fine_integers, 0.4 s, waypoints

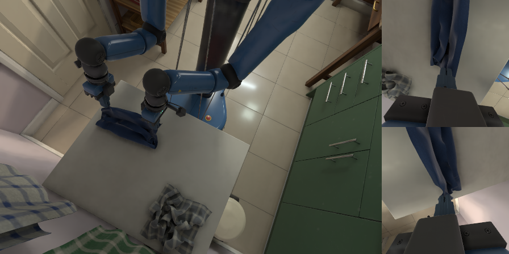R 473 -241 877, 31 0 -95, 95 0 31, 2. L 462 -29 877, 28 0 -96, -96 0 -28, 1. Base. Camera 605 140 1521, -30 -6 -95, -45 89 8
47307,-24136,87651,20538,20475,3245,173,46208,-2881,87741,-20678,20682,-2905,128,0,0,0

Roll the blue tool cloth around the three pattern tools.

47788,-24141,87998,20586,20529,3171,0,46874,-2894,87959,-20732,20732,-2805,0,62,27,-3
